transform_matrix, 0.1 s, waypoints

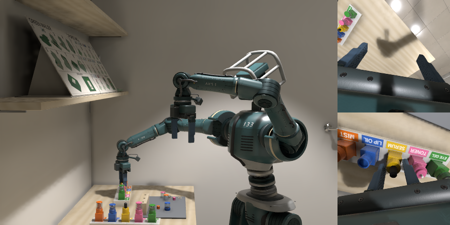R 428 -614 941, -1 -1 -100, 0 100 -1, 38. L 489 130 1289, 0 0 -100, 0 100 0, 110. Base. Camera 1217 1366 1485, -48 -88 -7, -88 48 0
right matrix: -1.000 -0.004 -0.011 0.428 -0.004 1.000 -0.008 -0.614 0.011 -0.008 -1.000 0.941; gripper: 0.038
left matrix: -1.000 0.000 0.000 0.489 0.000 1.000 -0.001 0.130 0.000 -0.001 -1.000 1.289; gripper: 0.110
base: 0.000 0.000 0.000

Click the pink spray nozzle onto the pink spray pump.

right matrix: -1.000 -0.008 -0.008 0.427 -0.008 1.000 -0.011 -0.614 0.008 -0.011 -1.000 0.964
left matrix: -1.000 0.000 0.000 0.488 0.000 1.000 -0.001 0.130 0.000 -0.001 -1.000 1.289
